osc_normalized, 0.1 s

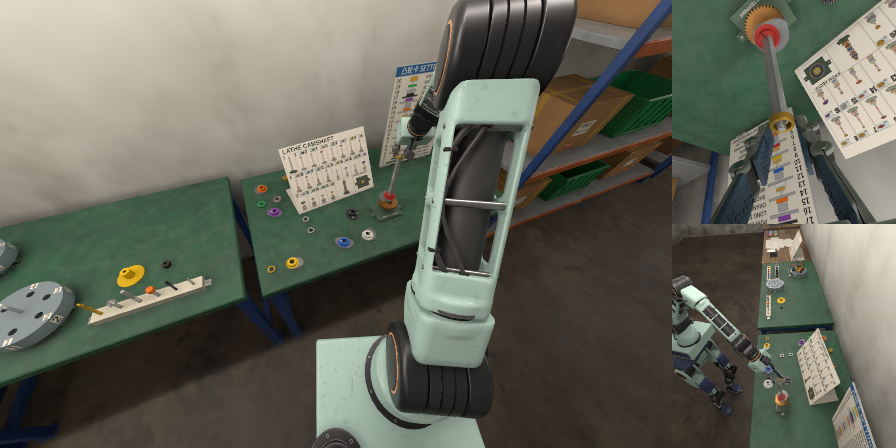R 698 -147 331, 57 -5 -82, 8 100 -1, 29. Base. Camera -4 131 803, 62 -4 -78, -6 -100 0

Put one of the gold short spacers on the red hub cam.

[0.001, 0.000, -0.044, 0.000, 0.000, 0.000, 1.00, 0.000, 0.000, 0.000]
